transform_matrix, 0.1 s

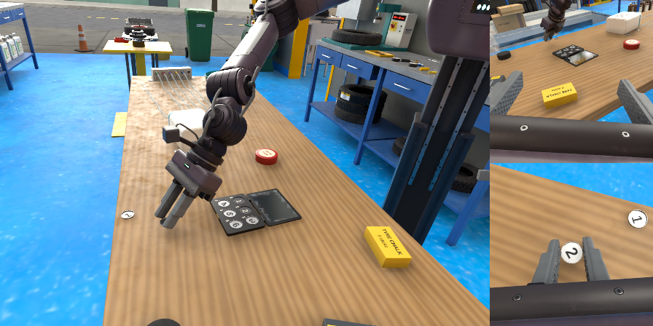R 625 -462 842, 57 -24 -79, -38 -92 0, 25. L 339 67 960, 28 -95 -13, -94 -25 -21, 110. Camera 964 -135 1228, -78 -39 -49, -48 87 7
right matrix: 0.727 -0.385 0.569 0.625 -0.300 -0.923 -0.241 -0.462 0.618 0.005 -0.786 0.842; gripper: 0.025
left matrix: -0.164 -0.945 0.283 0.339 -0.181 -0.254 -0.950 0.067 0.970 -0.207 -0.129 0.960; gripper: 0.110

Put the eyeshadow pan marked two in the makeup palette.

right matrix: 0.732 -0.370 0.572 0.584 -0.289 -0.929 -0.231 -0.433 0.616 0.004 -0.787 0.841; gripper: 0.023
left matrix: -0.165 -0.945 0.284 0.339 -0.181 -0.254 -0.950 0.067 0.970 -0.208 -0.129 0.960
